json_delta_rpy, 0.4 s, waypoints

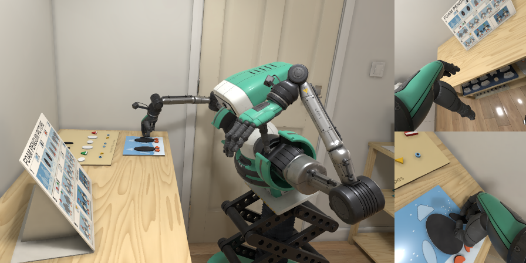R 449 -563 10, 5 17 -98, 13 -98 -17, 4, tips 17 33 106, 18 60 108, 7 43 71, -10 40 63, -22 39 58. L 339 331 273, 1 0 -100, -100 1 -1, 96, tips 15 12 123, 21 -106 124, 4 -106 125, -13 -107 122, -28 -104 102. Base. Camera 739 1052 561, -32 -90 -29, -95 31 7

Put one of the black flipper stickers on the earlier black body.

{"right": {"position": {"x": 0.5, "y": 0.2, "z": -1.7}, "rotation": {"roll": -0.1, "pitch": 0.0, "yaw": 0.0}, "grip": 0.02, "middle": {"middle_x": -0.1, "middle_y": 0.3, "middle_z": 0.1}, "ring": {"ring_x": 0.0, "ring_y": 0.0, "ring_z": 0.5}, "little": {"little_x": 0.2, "little_y": 0.0, "little_z": 0.0}}, "left": {"position": {"x": 0.0, "y": -0.6, "z": 0.2}, "rotation": {"roll": 0.0, "pitch": 0.6, "yaw": 0.4}}, "base": {"forward": -0.1, "left": 0.1, "turn_left": 0.0}}
